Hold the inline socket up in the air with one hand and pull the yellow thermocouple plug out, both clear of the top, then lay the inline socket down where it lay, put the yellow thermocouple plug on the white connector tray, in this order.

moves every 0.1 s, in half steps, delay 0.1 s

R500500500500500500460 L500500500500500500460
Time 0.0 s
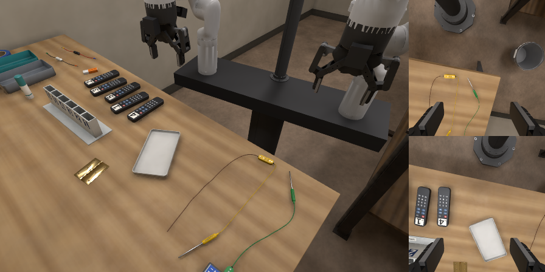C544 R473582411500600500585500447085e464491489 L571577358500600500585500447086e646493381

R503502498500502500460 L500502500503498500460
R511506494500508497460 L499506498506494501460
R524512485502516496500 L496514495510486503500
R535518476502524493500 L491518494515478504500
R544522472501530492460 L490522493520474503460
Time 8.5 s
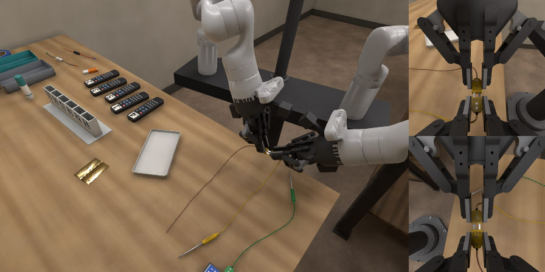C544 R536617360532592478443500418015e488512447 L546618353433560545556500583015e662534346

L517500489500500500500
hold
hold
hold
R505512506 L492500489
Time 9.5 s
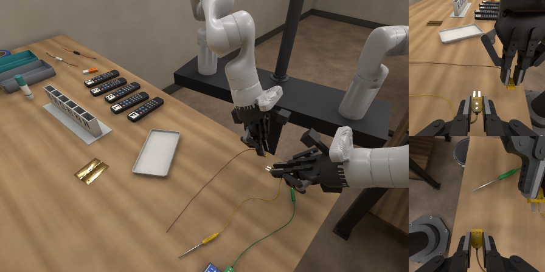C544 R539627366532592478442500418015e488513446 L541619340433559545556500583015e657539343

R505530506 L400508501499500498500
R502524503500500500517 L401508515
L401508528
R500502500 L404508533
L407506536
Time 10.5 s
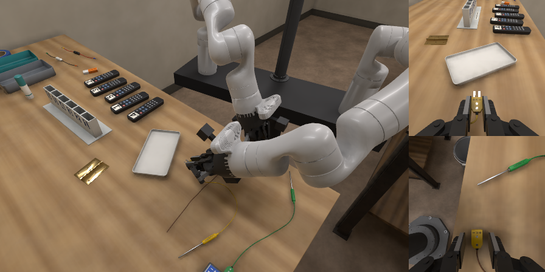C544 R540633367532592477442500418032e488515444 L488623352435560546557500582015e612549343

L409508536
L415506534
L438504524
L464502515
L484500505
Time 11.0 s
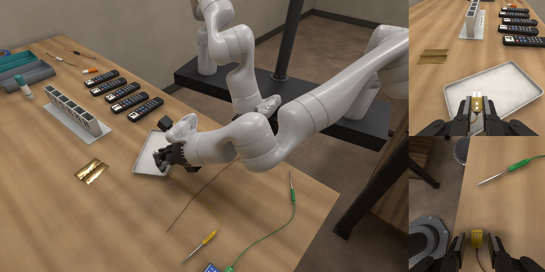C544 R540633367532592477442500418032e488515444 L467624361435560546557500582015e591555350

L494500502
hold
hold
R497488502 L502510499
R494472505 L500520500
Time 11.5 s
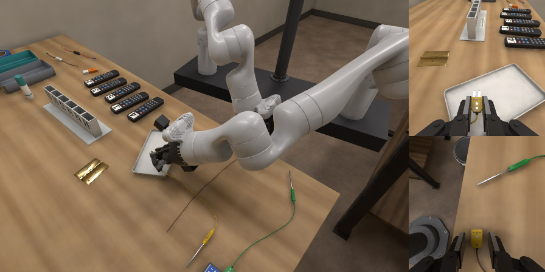C544 R540633367532592477442500418032e488515444 L466625361434560546557500582015e589556351

R488446507 L500532500
R480430513 L500532500
R466426521 L500524500
R459438529 L500516500500500500515
R465458524
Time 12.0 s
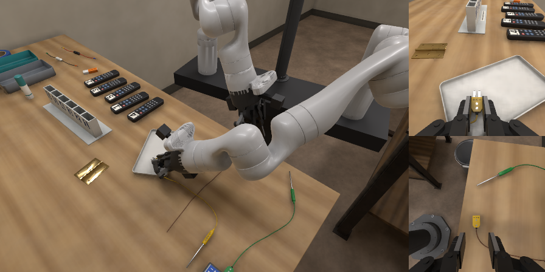C544 R534617371532592477442499419032e485507453 L466632361434560546557500582015e589560350

R478474517 L500504500
R490490510
L500500500
hold
hold
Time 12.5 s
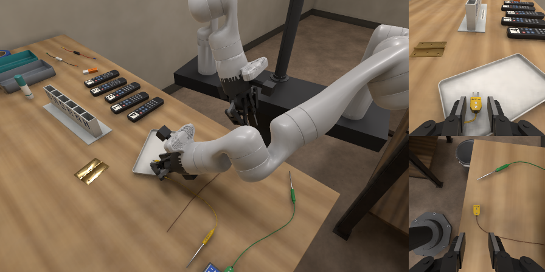C544 R530612374532592477442500419032e482502459 L466633361434560546557500582030e589561350

hold
hold
L500486500
L502468499
L507440500
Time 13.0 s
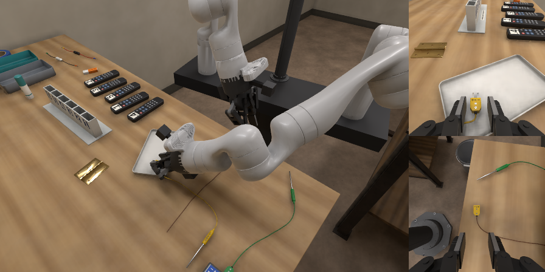C544 R530612374532592477442500418032e482502458 L466631361434560546557500582030e589560350

L516426498
L530420497
L544430495
L539450495
L524468499
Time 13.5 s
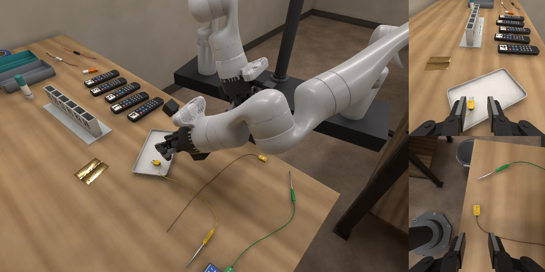C544 R530612374532592477442500418032e482502458 L473612360434560545557500582030e597546350

L512486503
hold
hold
hold
hold
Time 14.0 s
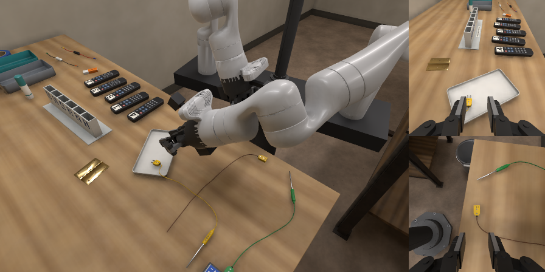C544 R530612374532592477442500418032e482502458 L476609360434560546557500582030e600542350

L500500500
hold
hold
hold
hold
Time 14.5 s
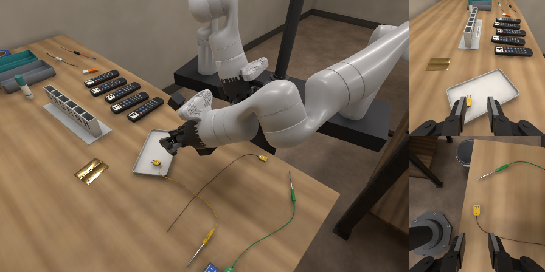C544 R530612374532592477442500418032e482502458 L476609360434560546557500582030e600543350

done
